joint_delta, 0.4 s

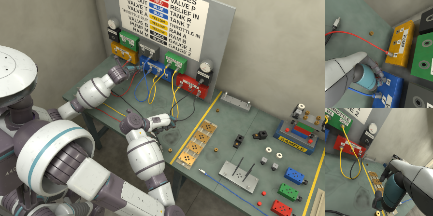R joints 32 49 -38 139 -13 -106 80, 541 -294 928, 28 -22 -94, 74 -57 35, 19, tips 25 31 133, 25 85 135, 9 54 93. L joints 41 9 -23 101 -9 -74 166, 834 105 904, 92 -32 -22, -2 -59 81, 0, tips 23 -52 152, 36 -75 156, 8 -58 150. Torso joints 501. Base. Camera -68 -651 2067, 50 32 -80, 56 -83 2

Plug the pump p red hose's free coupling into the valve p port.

R500500500501500500500496t500504499i501496499m500500499 L499501501502505500496503t498508500i498500498m501486504 B499500500
